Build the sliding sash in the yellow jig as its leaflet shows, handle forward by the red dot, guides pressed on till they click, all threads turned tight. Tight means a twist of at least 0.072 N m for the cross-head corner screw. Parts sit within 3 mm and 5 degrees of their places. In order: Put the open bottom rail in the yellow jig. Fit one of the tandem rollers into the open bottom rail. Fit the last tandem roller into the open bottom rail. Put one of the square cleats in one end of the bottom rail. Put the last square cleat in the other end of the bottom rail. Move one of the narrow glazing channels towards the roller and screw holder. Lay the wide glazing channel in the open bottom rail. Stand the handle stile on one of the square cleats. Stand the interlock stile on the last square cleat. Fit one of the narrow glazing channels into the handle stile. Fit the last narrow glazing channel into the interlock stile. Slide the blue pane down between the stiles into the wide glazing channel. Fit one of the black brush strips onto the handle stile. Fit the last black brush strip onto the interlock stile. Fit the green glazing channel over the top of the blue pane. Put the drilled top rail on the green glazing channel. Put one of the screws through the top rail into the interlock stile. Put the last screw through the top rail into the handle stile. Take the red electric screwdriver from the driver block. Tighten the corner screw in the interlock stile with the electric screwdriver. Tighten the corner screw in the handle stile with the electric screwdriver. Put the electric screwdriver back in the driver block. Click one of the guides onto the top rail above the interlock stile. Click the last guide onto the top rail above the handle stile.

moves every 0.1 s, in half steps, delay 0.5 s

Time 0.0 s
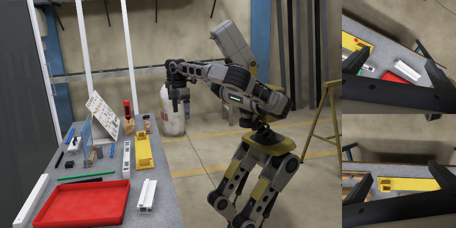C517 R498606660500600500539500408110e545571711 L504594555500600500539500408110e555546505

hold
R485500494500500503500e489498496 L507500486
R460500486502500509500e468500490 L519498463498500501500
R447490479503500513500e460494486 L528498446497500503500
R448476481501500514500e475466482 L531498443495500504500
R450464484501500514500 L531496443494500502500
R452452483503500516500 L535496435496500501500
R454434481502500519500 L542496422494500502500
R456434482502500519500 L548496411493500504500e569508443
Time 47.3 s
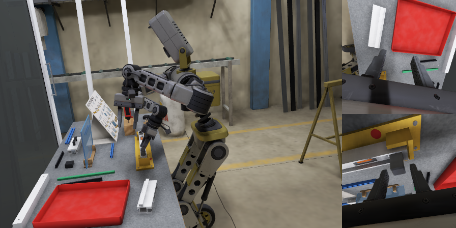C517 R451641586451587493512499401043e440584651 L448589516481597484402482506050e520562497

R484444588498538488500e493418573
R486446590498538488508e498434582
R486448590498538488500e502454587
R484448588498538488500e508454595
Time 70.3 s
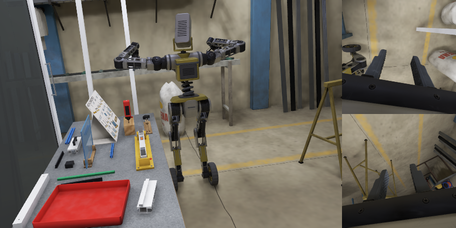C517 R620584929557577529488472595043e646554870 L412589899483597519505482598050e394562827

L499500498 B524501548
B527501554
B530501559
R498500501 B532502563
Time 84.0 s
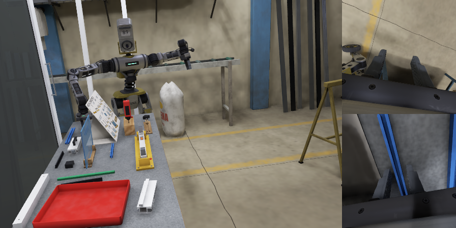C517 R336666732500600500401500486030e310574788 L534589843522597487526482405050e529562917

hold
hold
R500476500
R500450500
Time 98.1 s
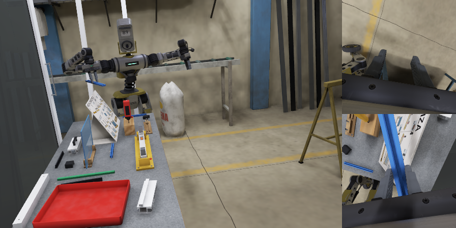C517 R364584753517596480425500434024e299561800 L534589843522597487526482405050e529563917

R579504567502462499500
R575514565502462499500
R571524561502462499500
R567538556502462499500e546482470
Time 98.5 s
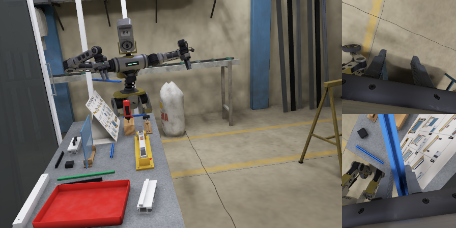C517 R381584768521597486446499416024e305555795 L534589843522597487526482405050e529563917

R562550553500464500500
R555562548500464500500
R552572545502462499500
R551578543500462497500
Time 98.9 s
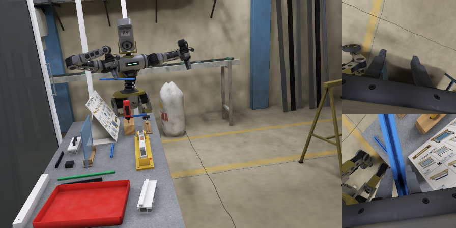C517 R398587782524597493472500404024e314550788 L534589843522597487526482405050e529563917

R550582542499464498500
R548582543499464498500e570520468
R548580543500464500500e574522470
R547578542500464500500e578528475
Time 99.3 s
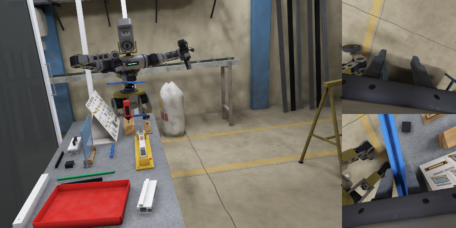C517 R410600793525597500499500400024e325550781 L534589843522597487526482405050e529563917

R545574536500466497500e573534481
R536558528500474497500
R524540519500482500500
R513522510500490500500
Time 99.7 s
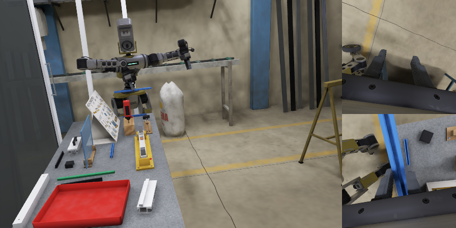C517 R421618803524597507527500404024e341554774 L534589843522597487526482405050e529563917

hold
hold
hold
hold
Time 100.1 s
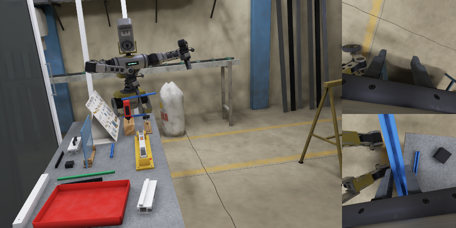C517 R429631809523597512546500411024e354560771 L534589843522597487526482405050e529562917

hold
B500500499
B500500495
B500500489
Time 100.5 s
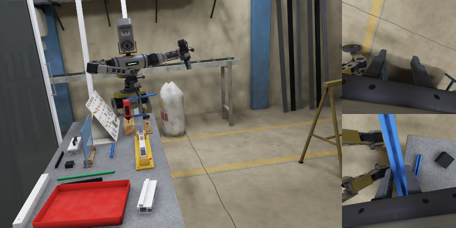C517 R429632810523597512547500412024e355561770 L534589843522597487526482405050e529563917

B500500483
B500500477
L499500498 B500500472
B500500466
R498500501 B500500460
B500500455
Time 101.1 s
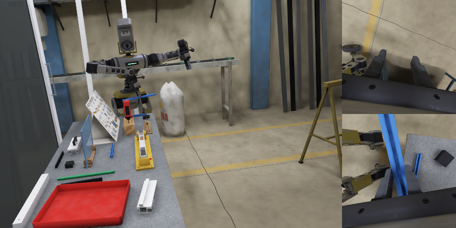C517 R428632809523597512545500411024e351561772 L533589840521597487524482405050e530563913

B500500451
B500500446
R499500498 B500500441
L499500498 B500500437
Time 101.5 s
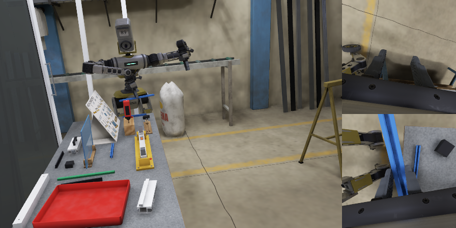C517 R421632807524597510537500407024e340561778 L529589828520597485515482403050e533562900

B500500434
B500500430
B500500426
B500500424
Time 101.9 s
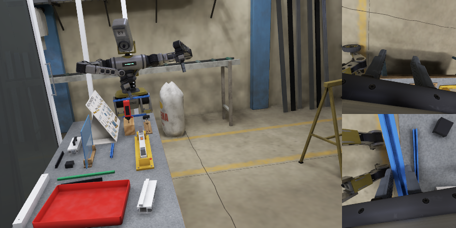C517 R409632805525597506522500402024e325561789 L519589809518597482500482402050e534562879

B500500422
B500500419
B500500417
B500500416
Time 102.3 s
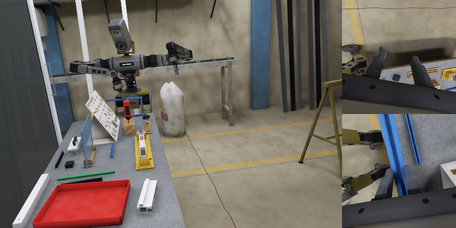C517 R393632805526597500501500400024e307561808 L502589787513597479480482404050e531562851

B500500415
B500500415
B500500415
B500500415
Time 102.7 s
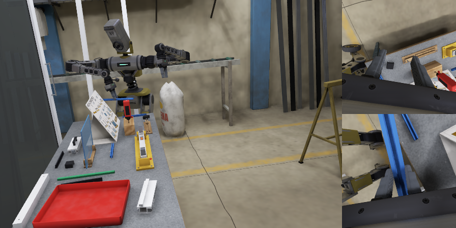C517 R376632810525597494477500403024e292561833 L477589766508597476457482411050e520562821

B500500415
B500500416
B500500418
B500500420
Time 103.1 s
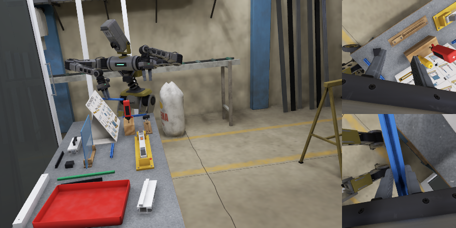C517 R359632819523597488453500412024e284561863 L445589751502597475436482425050e501562793

B500500423
B500500425
B500500428
B500500431
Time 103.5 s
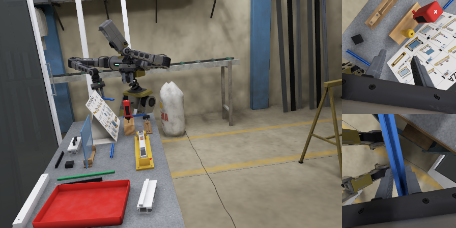C517 R344632833519597482432500427024e284561894 L410589744495597475419482444050e475562771

B500500435
B500500440
B500500444
B500500448
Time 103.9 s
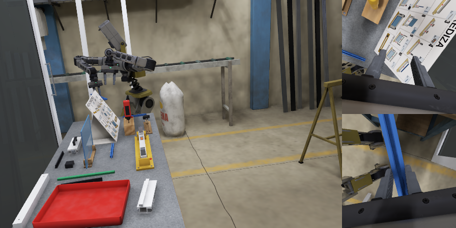C517 R335632847515597479417500444024e290561921 L379589746490597477408482464050e448562757

B500500453
B500500458
L502500499 B500500463
B500500469
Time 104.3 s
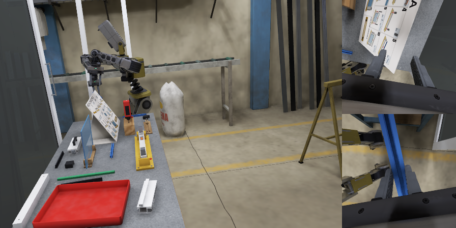C517 R330632861510597476408500461024e299561941 L353589753486597480403482483050e425562751

R502500499 B500500474
B500500480
B500500486
L502500499 B500500492
